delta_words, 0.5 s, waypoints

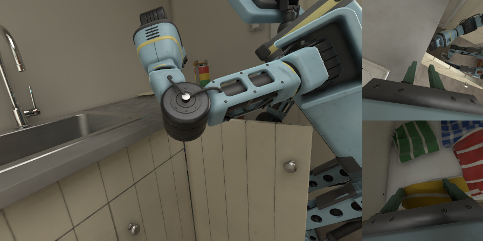R -10 521 892, -58 73 35, 51 -1 86, 98. L -21 53 679, 17 88 44, 93 0 -37, 30. Base. Camera 1064, -3 26 96, 99 12 0

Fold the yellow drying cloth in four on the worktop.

R left 18 down 5 away 15 ccw 1 open 1 L left 1 B500500500
